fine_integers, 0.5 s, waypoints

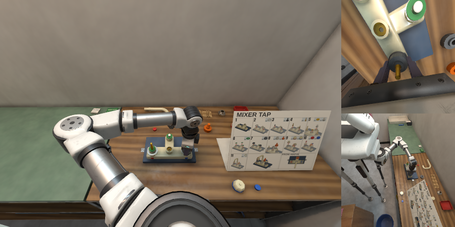R 588 3 879, -1 0 -100, 100 -1 -1, 46. Base. Head 11 45. Camera 250 16 1445, 70 14 -70, 20 -98 0
58827,288,87866,-22361,-22039,83,4564,0,0,0,1971,7786

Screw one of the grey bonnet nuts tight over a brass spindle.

58813,285,87853,-30754,-6289,-121,3580,-4,4,1,1996,7782
